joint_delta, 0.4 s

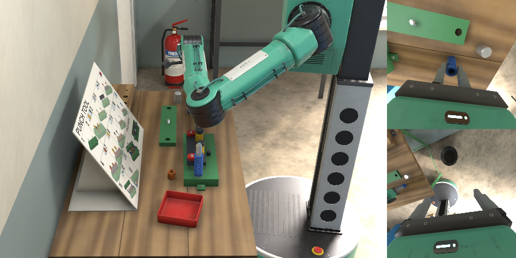R joints 113 55 -92 118 -71 98 -115, 478 -243 336, 0 0 -100, 0 -100 0, 110. L joints 61 38 -77 120 68 -97 88, 455 123 62, 0 0 -100, 16 -99 0, 28. Torso joints 652. Base. Camera 233 1751 962, 11 -84 -53, -99 -14 2

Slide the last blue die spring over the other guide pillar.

R500500500501500500500500 L511503500506513497504472 B500500500
